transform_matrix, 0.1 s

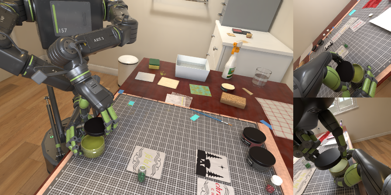R 596 -80 21, 78 28 -56, 42 -90 13, 74, tips 16 12 125, 26 112 121, 6 90 126, -9 41 57, -21 40 52. L 599 -63 95, -1 1 -100, -83 -56 1, 68, tips 15 -6 124, 24 -88 125, 6 -89 125, -10 -42 56, -22 -42 51. Camera 1027 -185 479, -70 47 -54, 50 86 10
right matrix: 0.465 0.422 0.778 0.596 0.339 -0.897 0.285 -0.080 0.818 0.131 -0.560 0.021; gripper: 0.074; thumb: 0.016 0.012 0.125; index: 0.026 0.112 0.121; middle: 0.006 0.090 0.126; ring: -0.009 0.041 0.057; little: -0.021 0.040 0.052
left matrix: 0.562 -0.827 -0.012 0.599 -0.827 -0.562 0.008 -0.063 -0.014 0.006 -1.000 0.095; gripper: 0.068; thumb: 0.015 -0.006 0.124; index: 0.024 -0.088 0.125; middle: 0.006 -0.089 0.125; ring: -0.010 -0.042 0.056; little: -0.022 -0.042 0.051

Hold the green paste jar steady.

right matrix: 0.465 0.422 0.778 0.597 0.338 -0.897 0.285 -0.080 0.818 0.130 -0.560 0.022; gripper: 0.059; thumb: 0.016 0.040 0.119; middle: 0.006 0.064 0.120; ring: -0.010 0.041 0.057
left matrix: 0.562 -0.826 -0.035 0.606 -0.827 -0.562 0.002 -0.077 -0.022 0.028 -0.999 0.076; gripper: 0.053; thumb: 0.017 -0.036 0.121; index: 0.023 -0.074 0.125; middle: 0.006 -0.074 0.123; ring: -0.011 -0.042 0.056; little: -0.021 -0.041 0.052
